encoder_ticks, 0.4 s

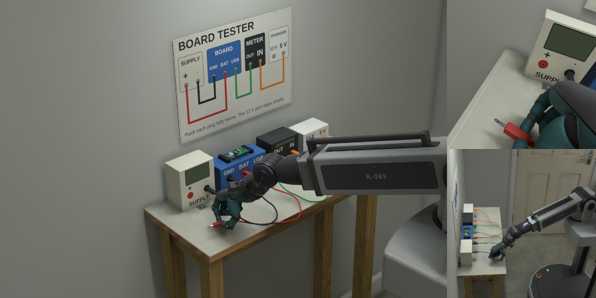R joints -16 74 16 -1 -34 35, 626 189 23, 3 35 -94, 98 -20 -4, 0, tips 18 37 104, 19 58 104, 7 32 71, -8 29 65, -17 31 57. Torso joints 699. Base. Camera -550 1185 1041, 67 -58 -46, -67 -74 -4
1871,2886,16,2031,1658,2450,0,18,37,104,19,58,104,7,32,71,-8,29,65,-17,31,57,699,0,0,2048

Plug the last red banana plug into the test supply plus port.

1831,2894,28,1799,1604,2837,0,18,45,100,21,49,99,7,32,70,-8,29,63,-17,31,57,699,0,0,2048
